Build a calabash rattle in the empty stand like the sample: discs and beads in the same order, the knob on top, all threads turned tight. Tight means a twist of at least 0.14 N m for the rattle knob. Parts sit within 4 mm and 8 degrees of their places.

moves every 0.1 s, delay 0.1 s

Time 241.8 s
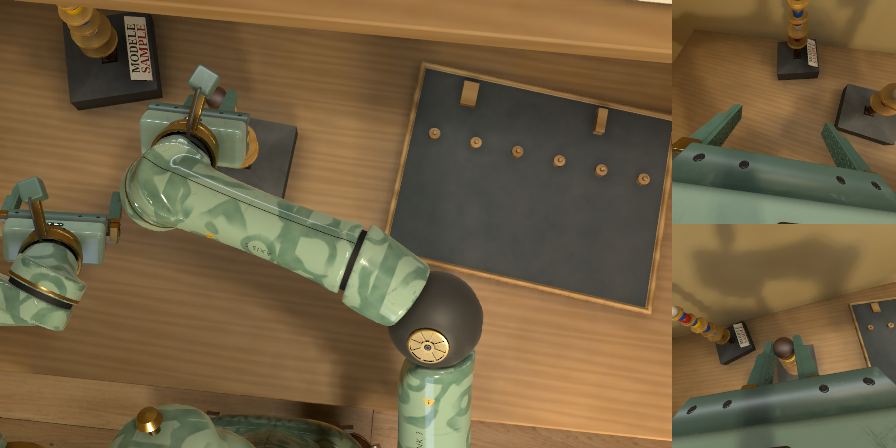C579 R464712332513571569598499482034e523677261 L414735306483573566597525497110e351694258

R500500500500471500500
R499501500499457500500
R497500499499450500500
R497500498500448500500
R498500498500449501500
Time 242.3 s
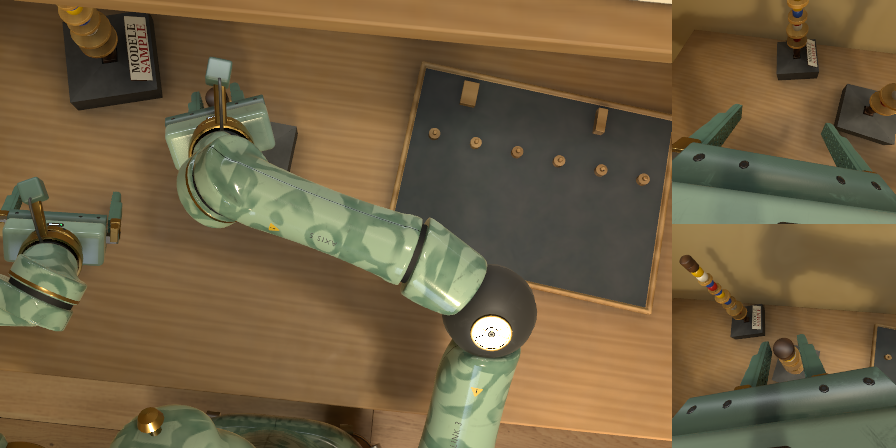C579 R464712331477572566594500534037e541684264 L414735305483573566597525497110e351694258

R498499498500450501500
R498499498500450501500
R498500497500452500500
R499500497500457500500
R499499497500464501500
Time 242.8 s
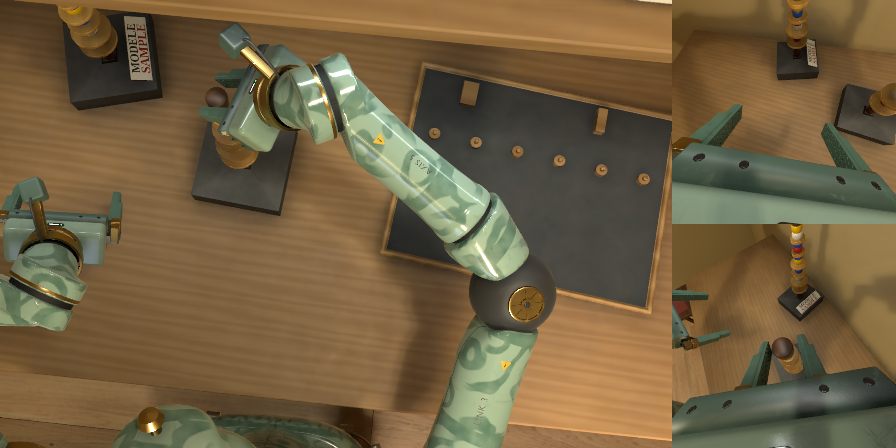C579 R463712331434572522532500595037e547699271 L414735305483573566597525497110e351694258

R499499497501480501484
R499499499501503500500
R501499501501523499500
R501499502500537500500
R501499502500545501493
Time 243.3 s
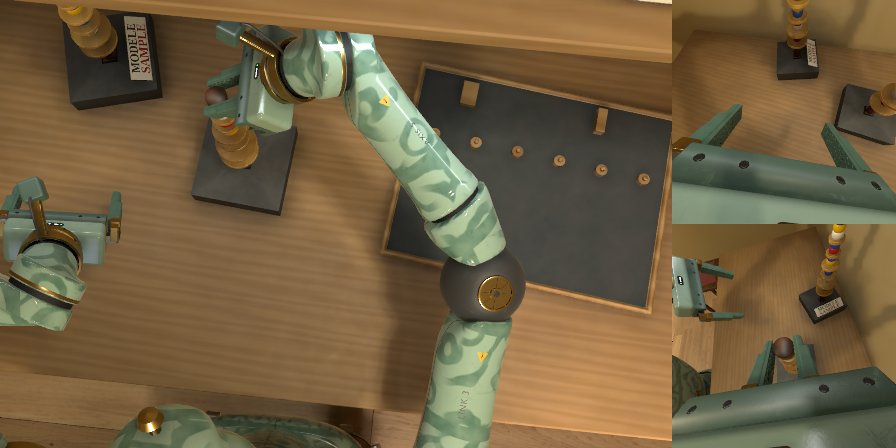C579 R463712330431572510515500599026e543699272 L414735305483573566597525497110e351694258

R501499501500548501504
R502499500500549500500
R502499500500550500500
R502499501500551501500
R502499501500552501500
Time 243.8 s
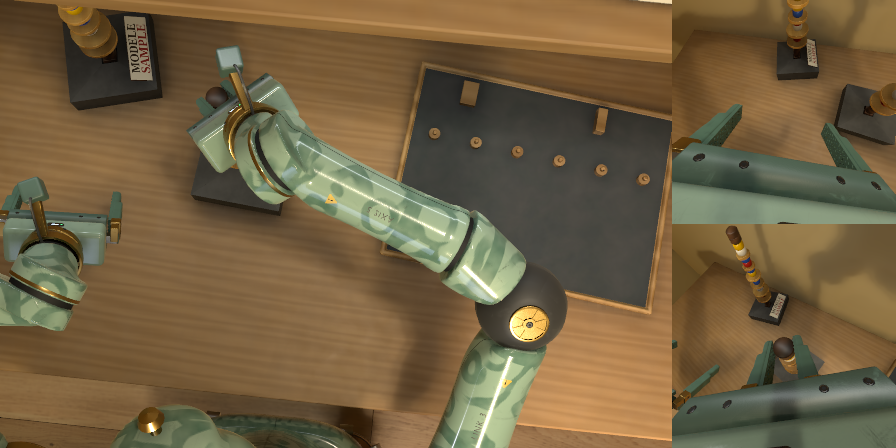C579 R463712331463571559584499554026e547687265 L414735305483573566597525497110e351694258

R503499500500551500500
R502498499500542500500
R502498498500527500510
R501498498500504501500
R500499498500483501500
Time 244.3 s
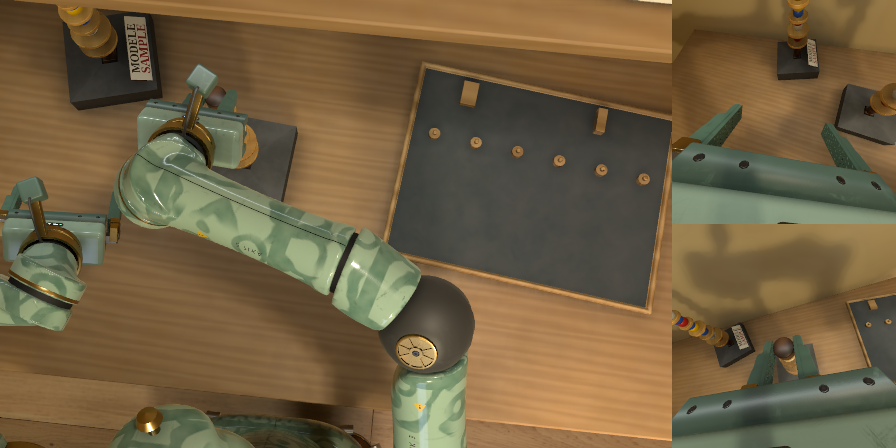C579 R464712332514571569598499480026e521675260 L414735306483573566597525497110e351694258

R499499499500465500500
R497499499500453500500
R497499499500449500500
R498500498500448500500
R498500498500449500500
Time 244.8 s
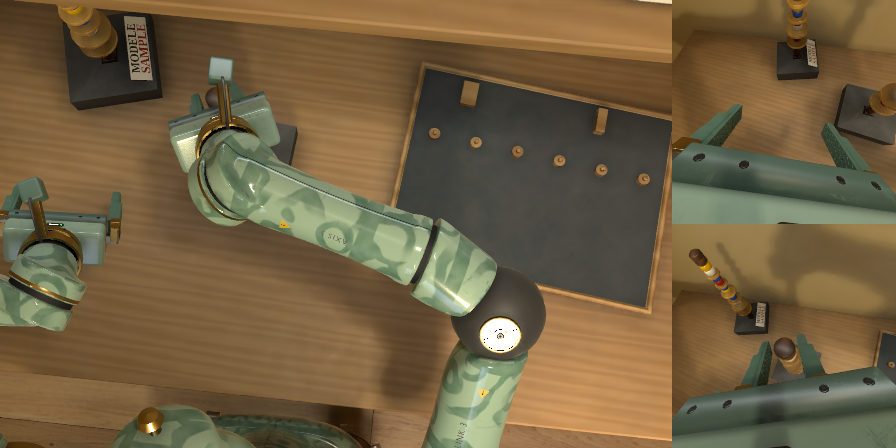C579 R463712331472571564591500541036e543684264 L414735305483573566597525497110e351694258

R498500498500450501500
R498500498500451501500
R499500497500453500500
R499500497500460500500
R499499497500468501500
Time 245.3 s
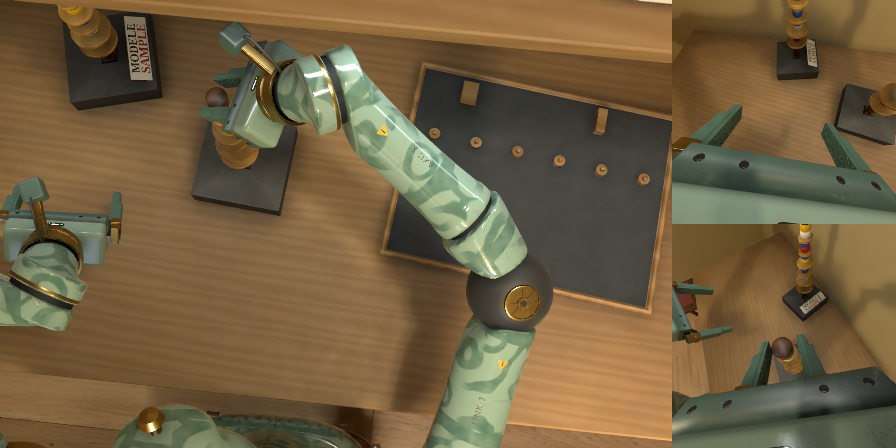C579 R463712331432572517525500597036e546699271 L414735306483573566597525497110e351694258

R499499498501481501500
R500499499501493500500
hold
R500499499
hold
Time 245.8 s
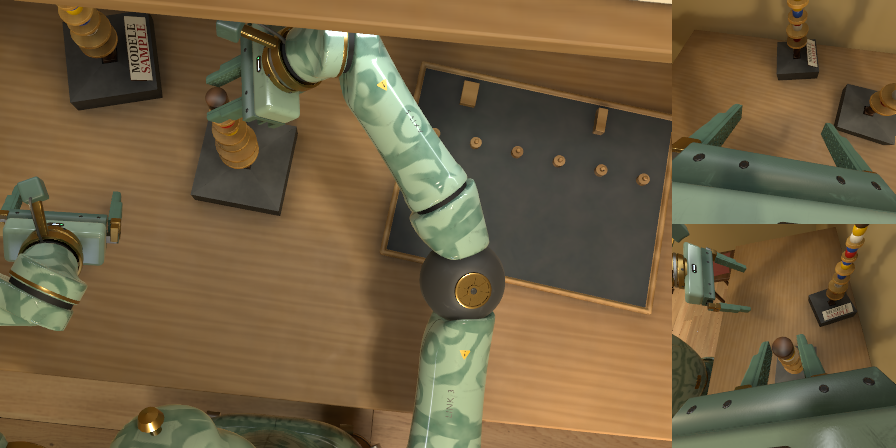C579 R463712330430571496495500600036e535699273 L414735305483573566597525497110e351694258

hold
R501499500500510500484
R501499501500521500500
R501499501501533500500
R501498501501542500500
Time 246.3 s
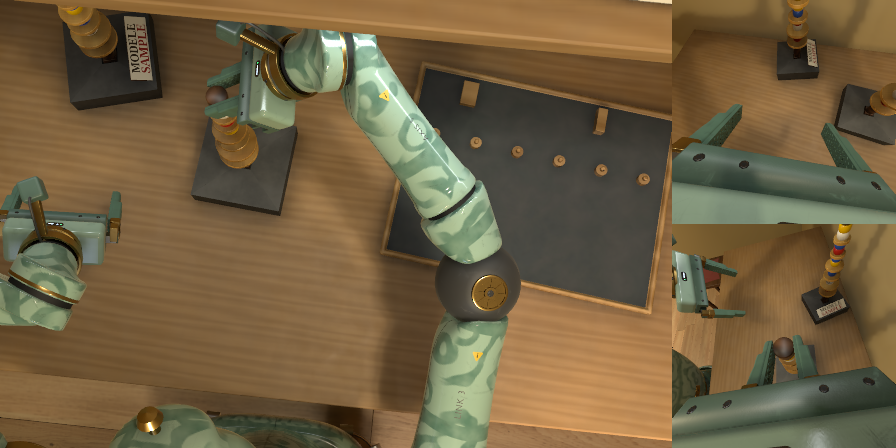C579 R463712330430571506509500600026e542699272 L414735306483573566597525497110e351694258

R501498501500548501500
R501498501500549501500
R501498500500549501500
R502498500500550501500
R503498500500550501500
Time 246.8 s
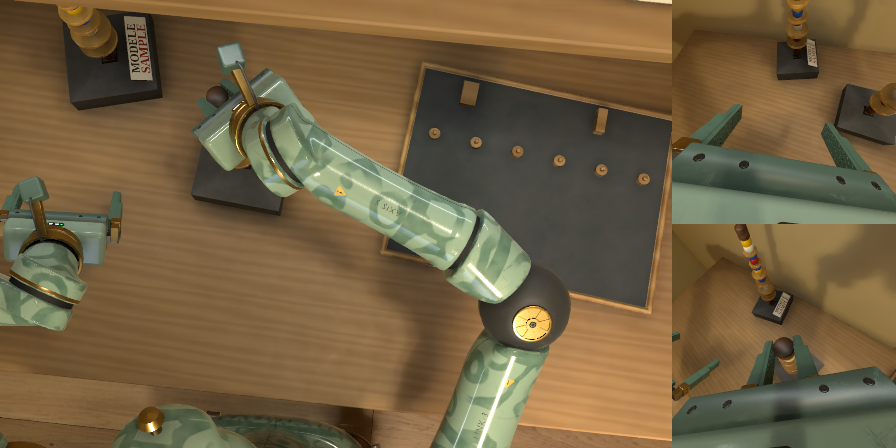C579 R463712331458571557580499560026e548687265 L414735306483573566597525497110e351694258

R503498499500549501500
R502498499500536501500
R500498498500520501500
R501498499500511501500
R501498499500509501500
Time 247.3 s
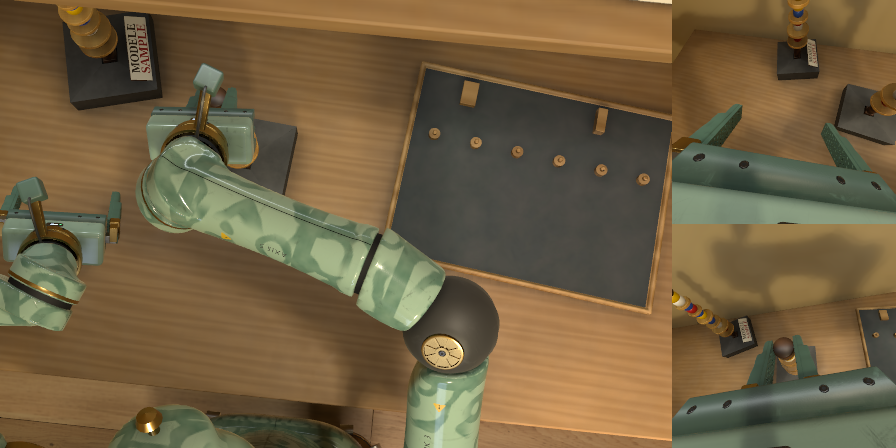C579 R464712332504571571600499496026e528675260 L414735306483573566597525497110e351694258

R500498498500509500500
R499498498500507500511
R500499499500496500500
R500499499500482500500
R499501499500467500500
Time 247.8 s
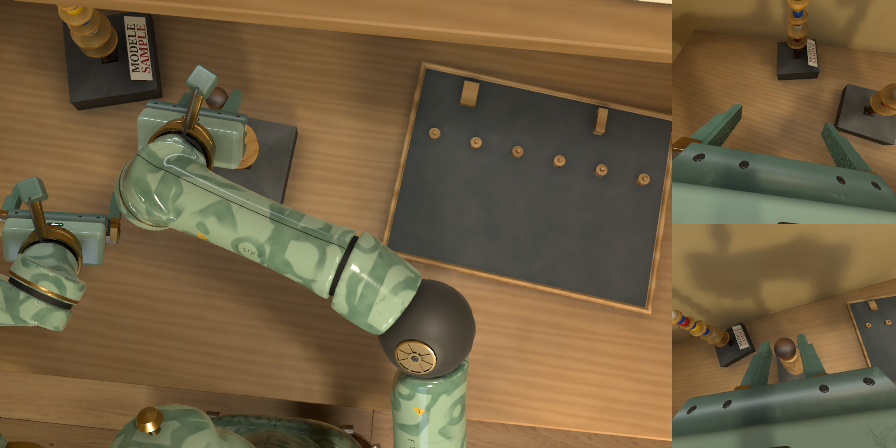C579 R464712332510571570599499486037e524674259 L414735305483573566597525497110e351694258

R498501499500457500500
R498500499500452500500
R498500498500450500500
R498500498500450501500
R498499498500450501500
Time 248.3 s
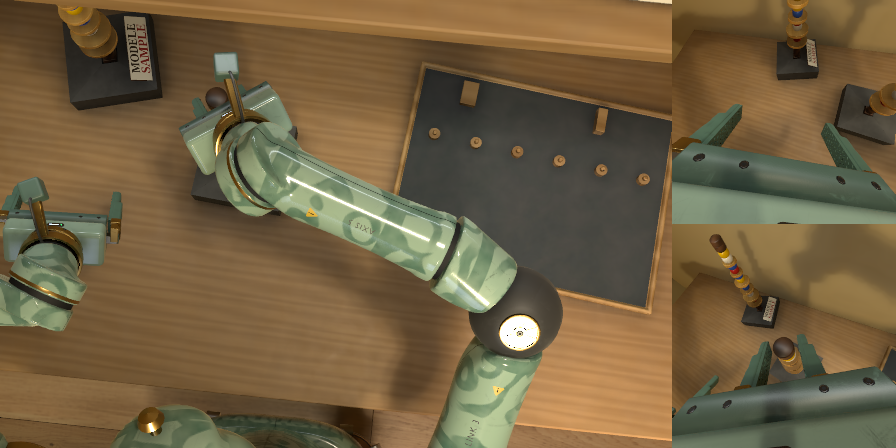C579 R463712331460571558582499558037e548686264 L414735305483573566597525497110e351694258

R498499498500450500500
R498500497500452500500
R498500497500459501500
R499499497500470501484
R499499498501490500500
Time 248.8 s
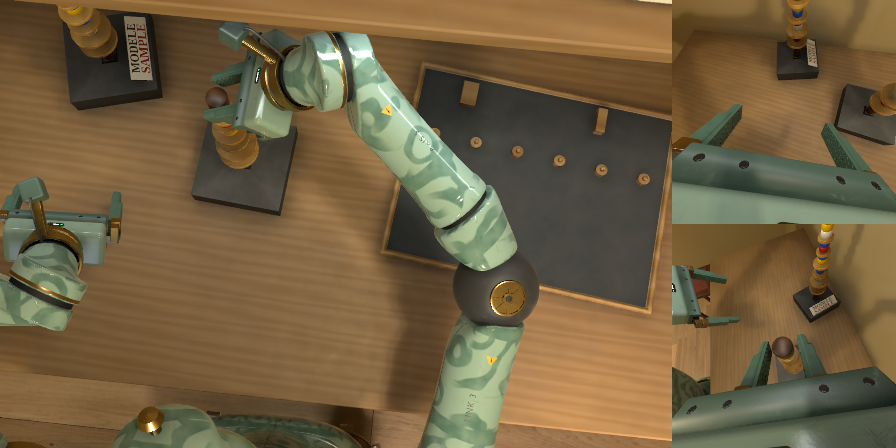C579 R463712330430571507511500599037e542699272 L414735306483573566597525497110e351694258

R500499500501511499500
R502499501501529500500
R502499502501541500500
R501499502500547501493
R501499501500549501504
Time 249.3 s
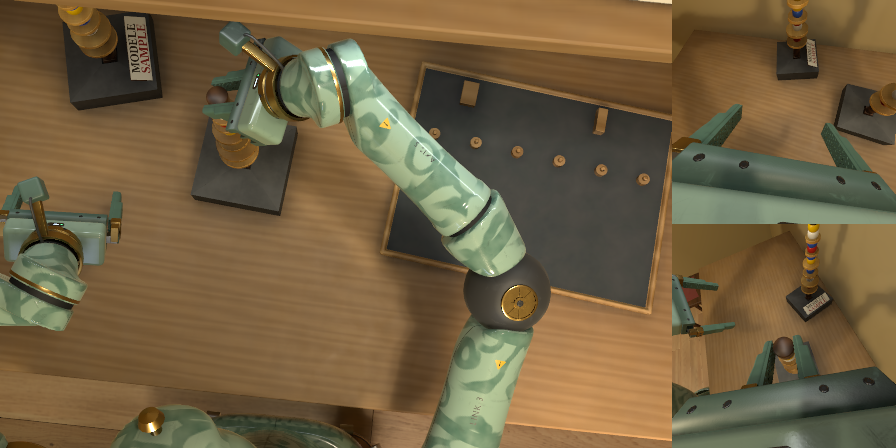C579 R463712331435571525535499594026e549697269 L414735306483573566597525497110e351694258

R501499501500549501500
R502499500500550501500
R502499500499550500500
R502499500499550500500
R502498500500539500500
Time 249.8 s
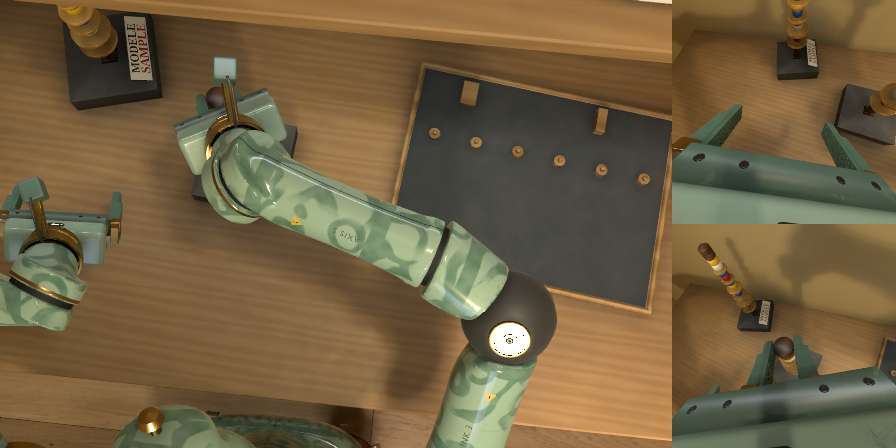C579 R464712331478571567595500532026e541679261 L414735305483573566597525497110e351694258

R502498499501523500500
R502498499500512501500
R501498498500509501500
R500498498500509500500
R500498498500508500510
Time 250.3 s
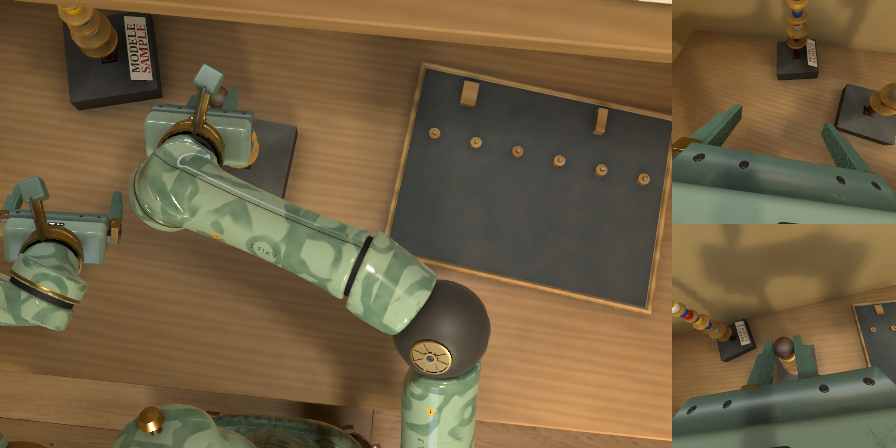C579 R465712332507571570599500490026e525674259 L414735306483573566597525497110e351694258

R500499499500498500500
R499500499500485500500
R499501500500471500500
R498500500500459500500
R498500499500452500500
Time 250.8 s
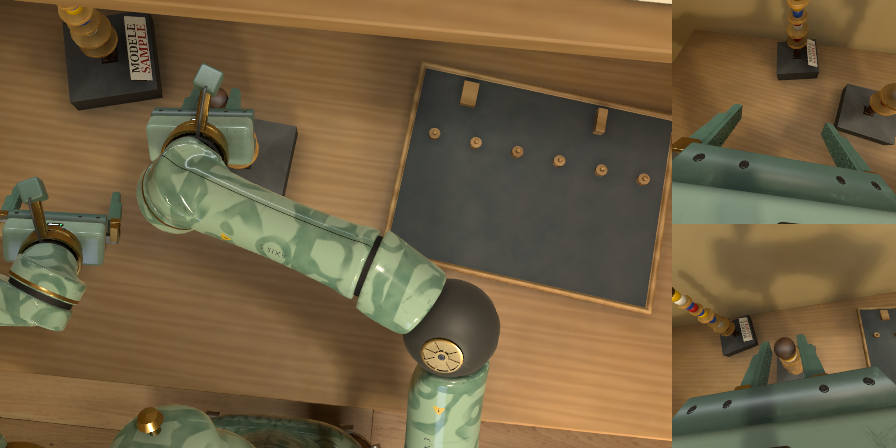C579 R464712331497571570600499505036e531675260 L414735305483573566597525497110e351694258

R498500498500450500500
R498500498500450500500
R498499498500450501500
R499499498500450501500
R499500497500451501500
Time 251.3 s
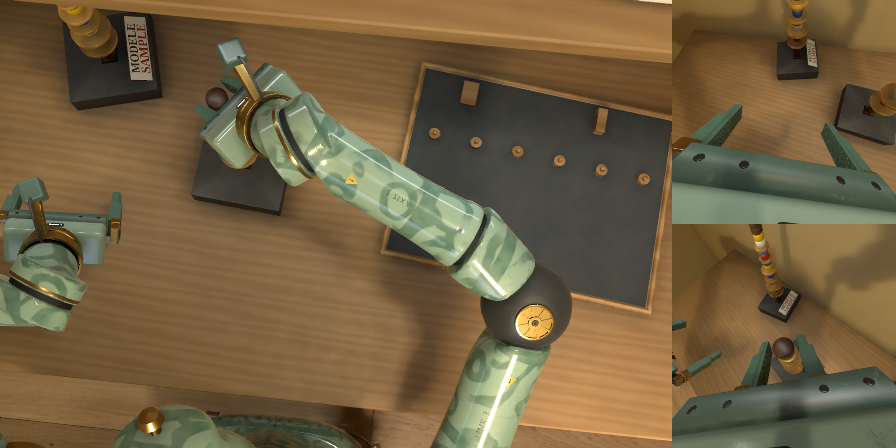C579 R463712331444571542559499581036e551692267 L414735305483573566597525497110e351694258

R498500497500457500500
R498499497501467500500
R499499497501479501500
hold
hold
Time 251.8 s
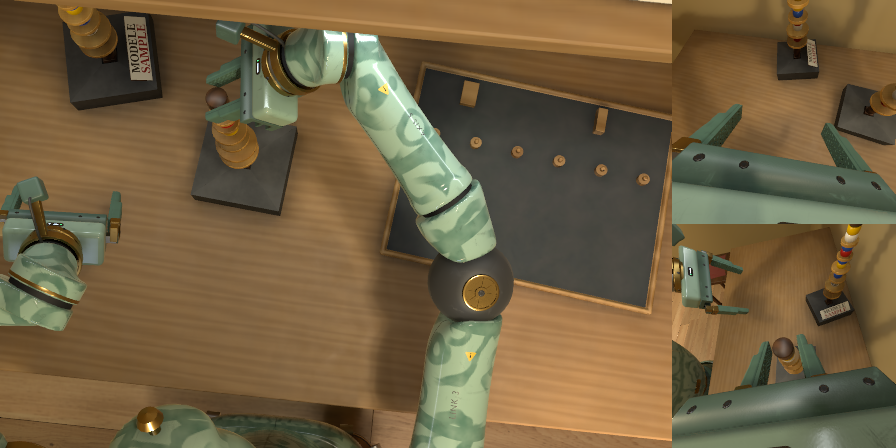C579 R462712330429571497496500600036e537698273 L414735305483573566597525497110e351694258

hold
hold
hold
R500499500500510499484
R500499501500521499500
R501499501500533500500
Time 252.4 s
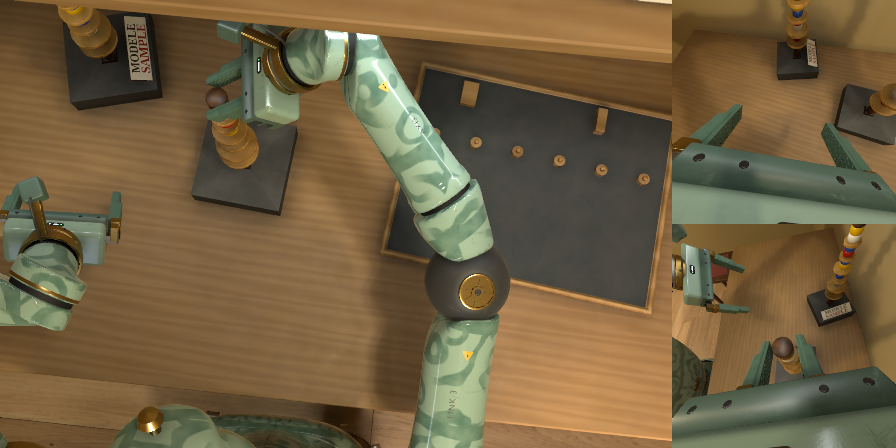C579 R462712330430571500500500600026e538698272 L414735306483573566597525497110e351694258

R501499501500542500500
R501499501500547500493
R501498501500549501504
R501498501500550501500
R502499501500550501500
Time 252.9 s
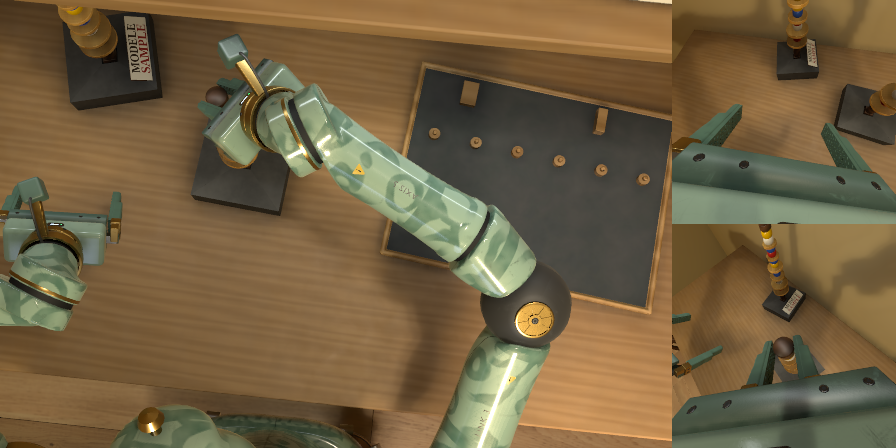C579 R463712331449572548568499574026e550689265 L414735305483573566597525497110e351694258

R503499500500551500500
R503499500500549500500
R502498499500536501500
R501498499500521501500
R502498499500512500500
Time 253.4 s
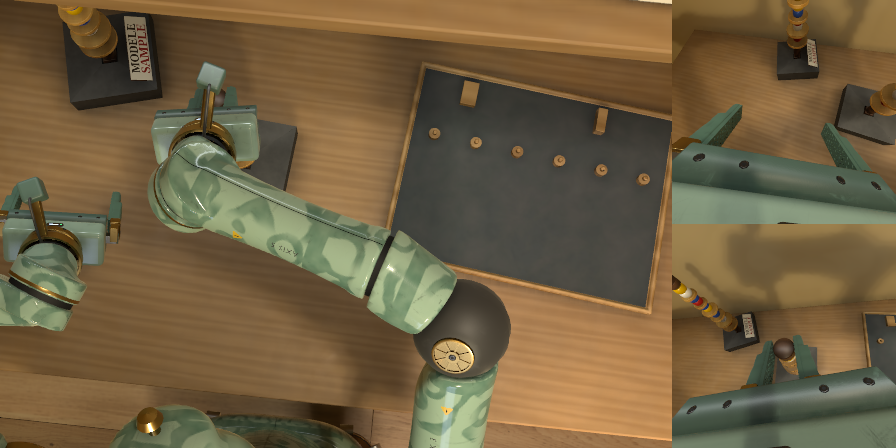C579 R464712332499571570600500502027e529674259 L414735305483573566597525497110e351694258

R500499499500497500500
hold
hold
hold
hold
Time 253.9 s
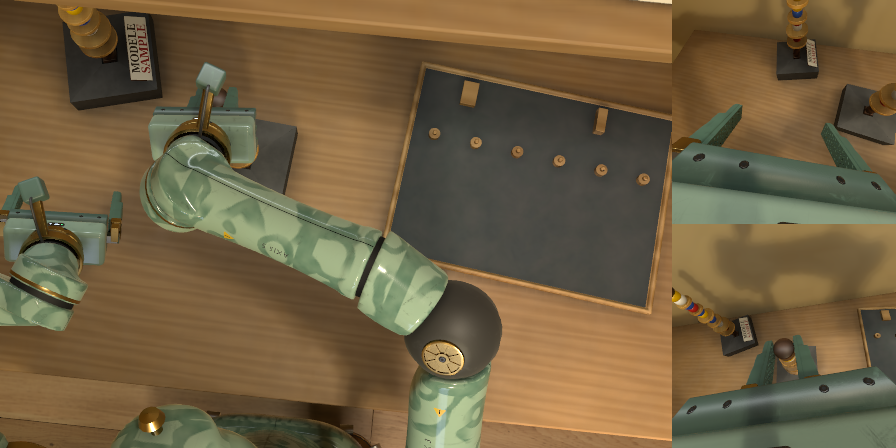C579 R464712332501571570600500499026e528674259 L414735306483573566597525497110e351694258

hold
hold
R500499498500500500510
R500499498501499500500
R500499499501490500500
R499500499500478500500
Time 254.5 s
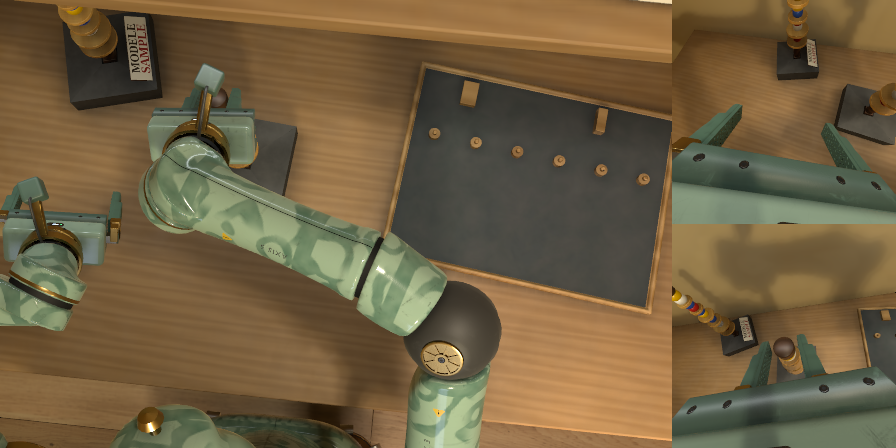C579 R464712331501571571600500500036e528674258 L414735305483573566597525497110e351694258

R499500499499463500500
R498500499499454500500
R499499499500458501500
R499499499501469501483
R499499499501483501500
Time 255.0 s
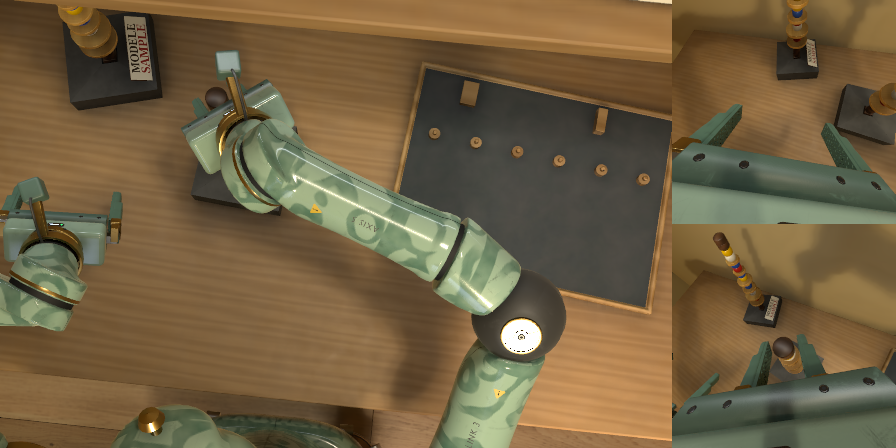C579 R463712331459571557582500558036e548685263 L414735306483573566597525497110e351694258

hold
R499499499500499500500
R499499499500501500492
R500499499500507500500
R501499499500515500500
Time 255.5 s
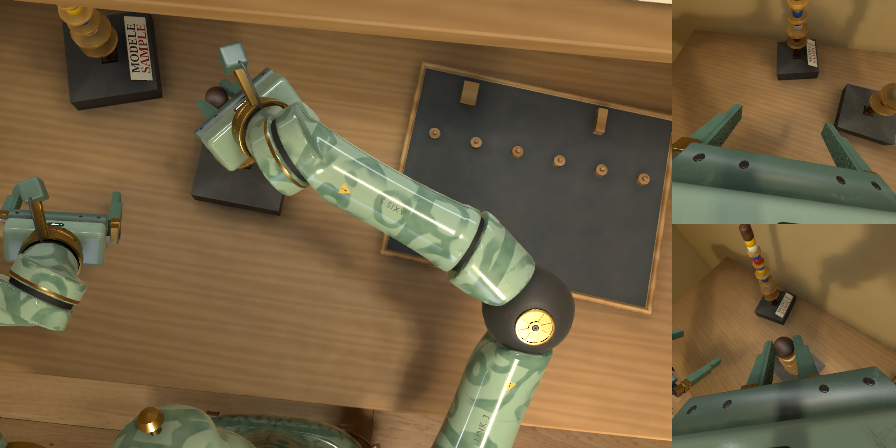C579 R463712331451570551573500569026e550688264 L414735305483573566597525497110e351694258

R501499499500521500500
R501499500500523500500
R501499500500524500500
R501499500500525500500
R502499500500525500500
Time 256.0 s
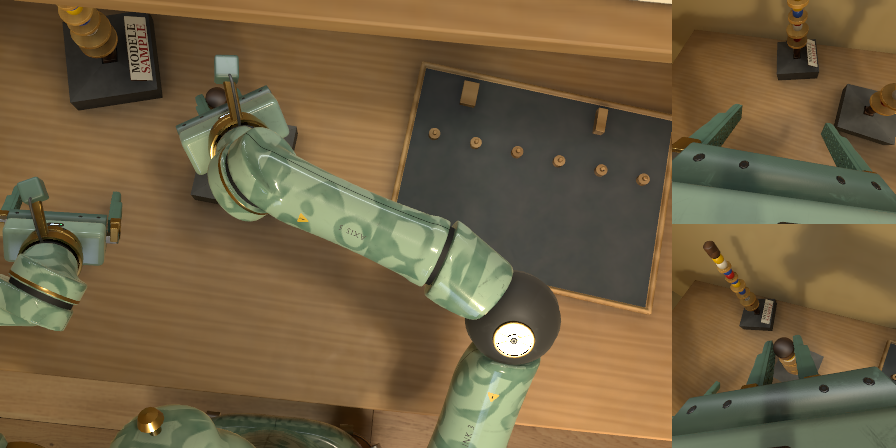C579 R464712331472571565592500540026e543680262 L414735305483573566597525497110e351694258

R502499500500525500504
R502499499500525500500
R501499499500524500500
R501499499500522500500
R501499499500518500500
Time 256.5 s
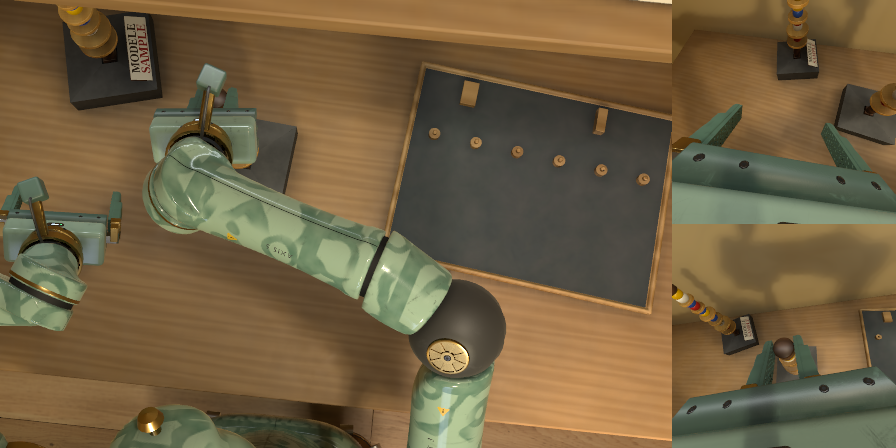C579 R464712332502571571600500497027e528674259 L414735305483573566597525497110e351694258

R500499498500511500500
hold
R500499499
hold
R500499499501500500510
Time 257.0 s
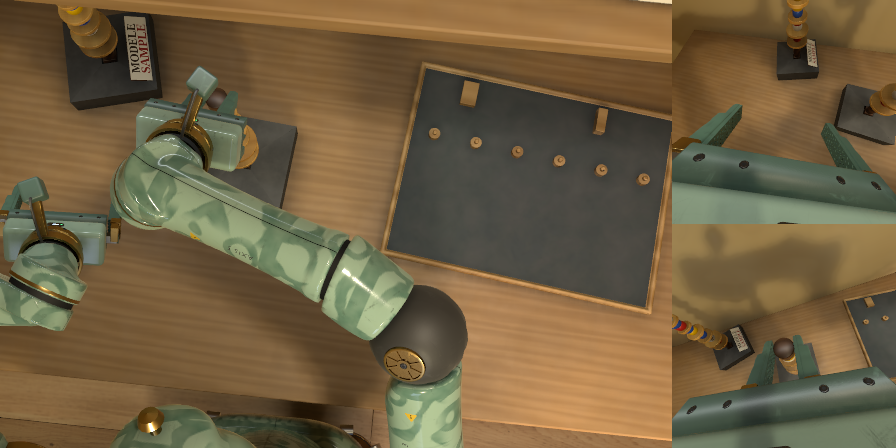C579 R465712331515571569598500479026e520673257 L414735305483573566597525497110e351694258

hold
R500499500500498500500
R499499500500489500500
R499500500500477500500
R499500500500463500500
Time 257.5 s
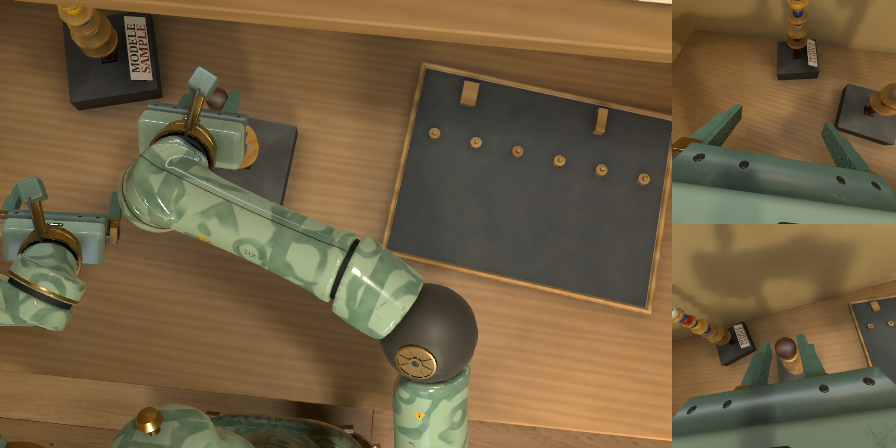C579 R464712331507570571600500490036e523673258 L414735305483573566597525497110e351694258

R498500499500454500500
R498500499500458500500
R499499499500469500484
R499499499500483500500
R499499499500494501500
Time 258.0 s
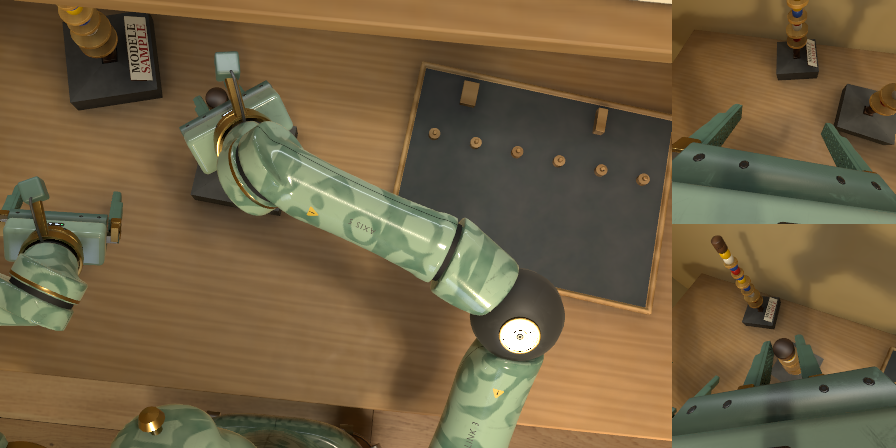C579 R463712331463571560585500553026e546683263 L414735306483573566597525497110e351694258

hold
R500499499500501500500e500496497
R500499499500507500492
R500499499500513500500
R501499499500515500500
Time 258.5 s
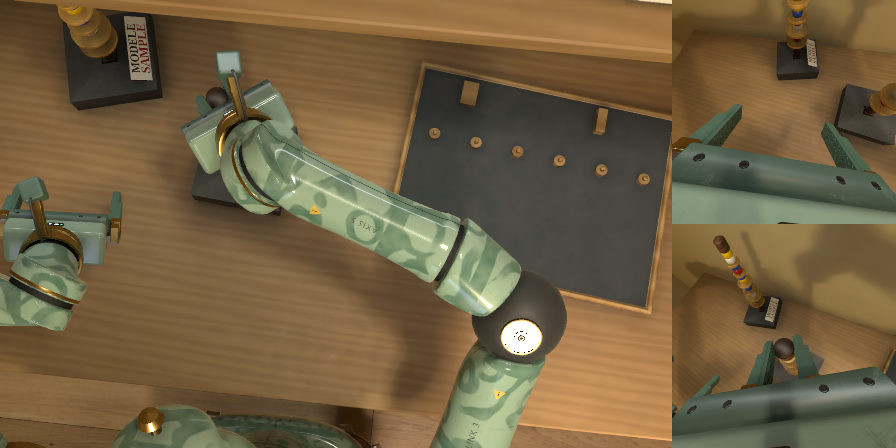C579 R463712331465570562587500549026e546683262 L414735305483573566597525497110e351694258

R501499500500514500500
R501499500500509500500
R500499499500504500504
hold
hold
